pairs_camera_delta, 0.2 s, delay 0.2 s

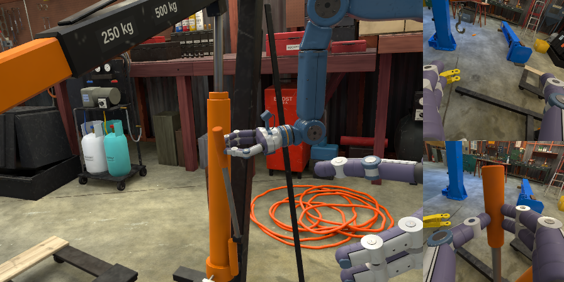R 43 20 908, -97 21 -11, -19 -45 87, 13, tips 0 -13 142, 12 17 145, -12 18 145. L 128 67 337, -93 24 27, 14 -46 88, 126, tips 0 75 145, 12 -74 147, -12 -74 147. Camera 1241, -7 -95 -29

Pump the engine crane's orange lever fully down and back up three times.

R: position x=-40 y=+60 z=-64 rotation rx=+14.3 ry=+1.3 rz=-7.3 grip=+2 thumb thumb_x=+0 thumb_y=-1 thumb_z=+1 index index_x=+0 index_y=+2 index_z=+1 middle middle_x=+0 middle_y=+0 middle_z=+1 | L: position x=-2 y=+2 z=+0 rotation rx=+0.1 ry=+0.1 rz=-0.1
